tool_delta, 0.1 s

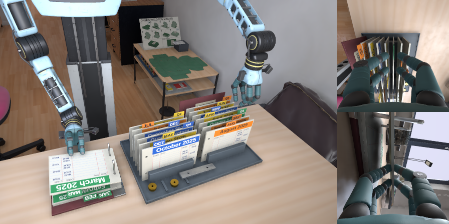R -277 632 596, 37 0 -93, 12 -99 5, 0, tips 19 -8 130, 19 7 130, -19 6 130, -19 -8 130. L 306 481 757, -1 100 0, 41 1 -91, 16, tips 19 16 131, 19 -16 131, -19 -16 131, -19 16 131. Base. Camera 1438, 4 59 81, 100 -6 0

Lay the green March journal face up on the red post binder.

R500500500500500500500t500523487i500463471m500463471r500532478 L508501512500501500501t500500499i500500500m500500500r500500500 B500500500
